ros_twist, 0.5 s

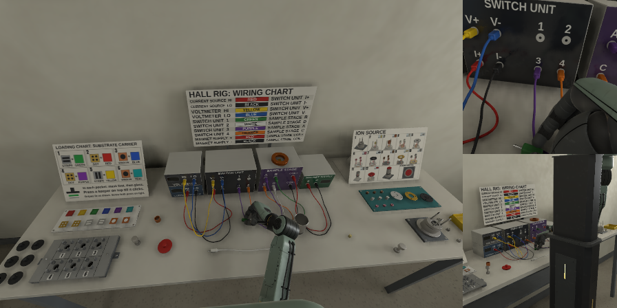R 140 528 23, -49 9 -87, 19 98 -1, 0, tips 19 45 147, 22 72 150, 8 52 81, -13 49 72. Base. Head 86 42. Camera 36 84 840, 5 74 -67, 100 -7 0

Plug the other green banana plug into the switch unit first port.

twist: {linear: {x: -0.001, y: 0.046, z: 0.136}, angular: {x: 0.01, y: 0.01, z: -0.47}}
gripper: {position: 0.000}
thumb: {thumb_x: 0.000, thumb_y: 0.000, thumb_z: 0.000}
index: {index_x: 0.000, index_y: 0.000, index_z: 0.000}
middle: {middle_x: 0.000, middle_y: 0.002, middle_z: -0.006}
ring: {ring_x: 0.000, ring_y: 0.002, ring_z: -0.006}
cmd_vel: {linear: {x: 0.000, y: 0.000}, angular: {z: 0.000}}
head: {pan: 0.00, tilt: 0.00}
